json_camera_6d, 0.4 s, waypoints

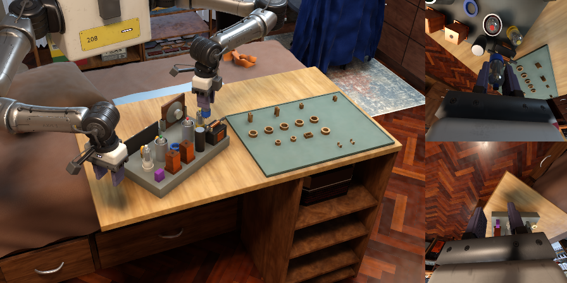R -266 88 1246, -2 78 62, -89 -30 35, 42. L -21 -127 1511, -1 78 62, 40 -56 72, 26. Base. Camera 1829, 1 -78 -62
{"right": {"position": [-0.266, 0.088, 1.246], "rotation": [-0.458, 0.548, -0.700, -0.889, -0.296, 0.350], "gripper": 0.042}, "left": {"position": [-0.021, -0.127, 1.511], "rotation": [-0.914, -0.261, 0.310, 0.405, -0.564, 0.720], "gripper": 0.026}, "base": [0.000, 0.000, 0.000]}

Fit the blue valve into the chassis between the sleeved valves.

{"right": {"position": [-0.267, 0.089, 1.246], "rotation": [-0.459, 0.550, -0.698, -0.888, -0.295, 0.352], "gripper": 0.042}, "left": {"position": [-0.108, -0.094, 1.489], "rotation": [-0.911, -0.267, 0.314, 0.412, -0.566, 0.714], "gripper": 0.000}, "base": [0.001, 0.000, 0.000]}
